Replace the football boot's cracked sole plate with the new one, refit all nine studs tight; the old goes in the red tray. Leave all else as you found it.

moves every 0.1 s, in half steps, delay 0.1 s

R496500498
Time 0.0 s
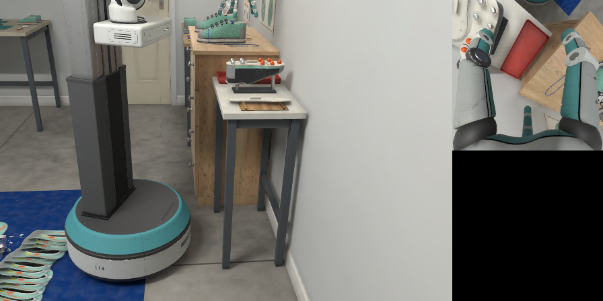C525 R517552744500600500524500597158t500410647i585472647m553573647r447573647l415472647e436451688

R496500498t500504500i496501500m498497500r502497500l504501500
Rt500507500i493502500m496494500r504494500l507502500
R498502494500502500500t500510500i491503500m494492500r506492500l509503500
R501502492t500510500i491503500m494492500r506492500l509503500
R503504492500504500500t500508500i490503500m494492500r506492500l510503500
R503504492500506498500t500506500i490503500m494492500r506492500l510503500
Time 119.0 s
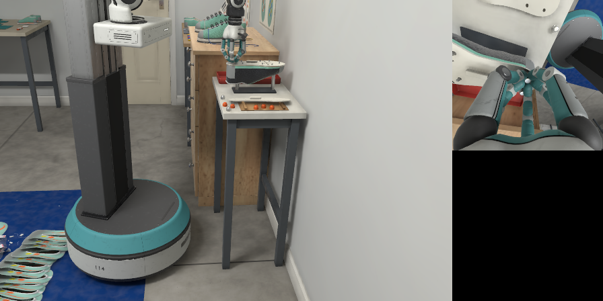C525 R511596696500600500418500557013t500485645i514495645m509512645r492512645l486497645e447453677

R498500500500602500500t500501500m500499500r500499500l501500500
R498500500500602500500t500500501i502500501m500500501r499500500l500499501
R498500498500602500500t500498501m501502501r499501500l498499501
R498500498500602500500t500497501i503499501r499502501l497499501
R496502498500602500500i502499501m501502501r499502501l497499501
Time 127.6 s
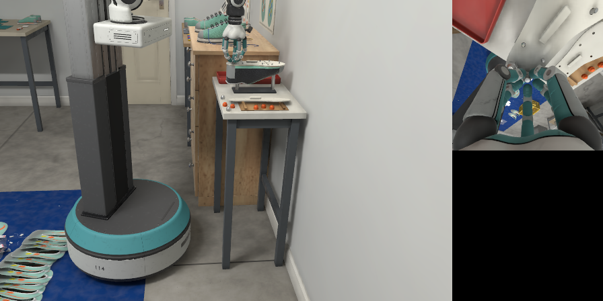C525 R511595696500600500472500404020t500482646i517495647m511514647r490514646l483495647e447453677

R496504498500602500500
R498506498500582500500t500503500i497501500m498497500r502498500l503501500
R498508498500542498500t500502499i496501498m497496498r502497498l504501498
R498508498500492498500t500510495i485505491m491487491r509488492l515505492
R496504498500440500500t500510495i485505491m491487491r509487492l515505491
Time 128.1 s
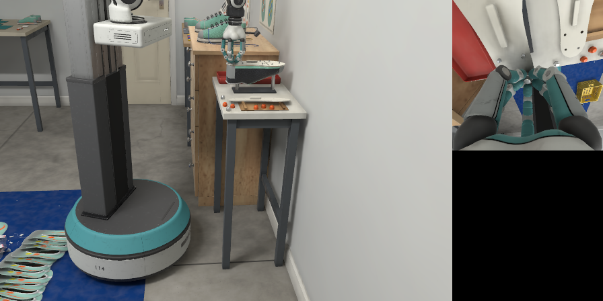C525 R511596696500600500413500450016t500484646i515495647m509512647r491513646l485495646e447454677

R498504498500408500500t500504498i493502497m495494496r504494497l508503496
R498506498500398500500t500501499i496501498m497497498r502497498l504503497
R496506498500396500500t500502499i496501498m497496498r503496498l506503497
R496506498500396500500t500504498i494502497m497495497r504495497l507504496
R496506498500396500500i493502496m496494496r505494496l508504495
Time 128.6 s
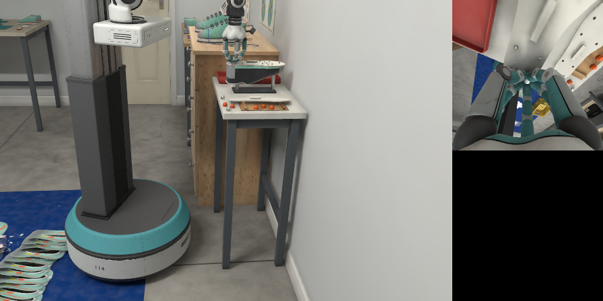C525 R511596696500600500473500404009t500487645i511496644m506509644r492510644l488495645e447454677

R496506498500396500500t500505497i491503495m495493495r506494495l509505494
R496506498500396500500t500506497m495492495r507493495l511505494
R496506498500396500500t500507497i489504494m494491494r507492494l512506493
R496506498500396500500t500507496i488504493m493490493r508491493l513506492
R496506496500396500500t500508495i487504492m493489492r509490492l514506491
